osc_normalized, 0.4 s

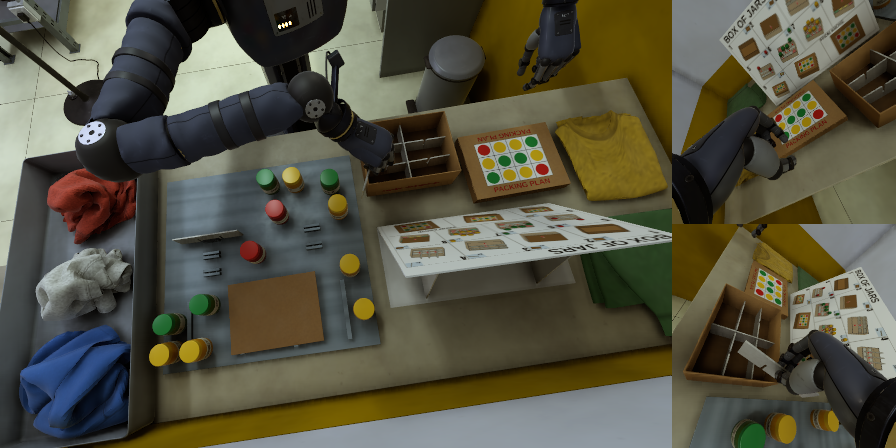R 472 -9 140, -1 0 -100, 64 77 -1, 0, tips 16 42 124, 21 56 124, 4 55 123, -10 40 66, -22 39 59. L 473 378 153, 0 0 -100, -94 33 0, 13, tips 15 -27 124, 15 -66 125, 7 -44 74, -10 -40 66, -22 -39 59. Base. Camera 729 -193 733, -27 8 -96, 47 88 -6

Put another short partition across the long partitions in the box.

[0.030, 0.591, 0.000, 0.002, -0.003, 0.417, 1.00, 0.000, 0.000, 0.000, 0.000, 0.000, 0.000, 0.000, 0.000, 0.000, 0.000, 0.000, 0.000, 0.000, 0.000, 0.000, 0.000, 0.000, 0.000, 0.000, 0.000, 0.000, 0.73, 0.000, 0.000, 0.000, 0.000, 0.000, 0.000, 0.000, 0.000, 0.000, 0.000, 0.000, 0.000, 0.000, 0.000, 0.000, 0.000, 0.000, 0.000]
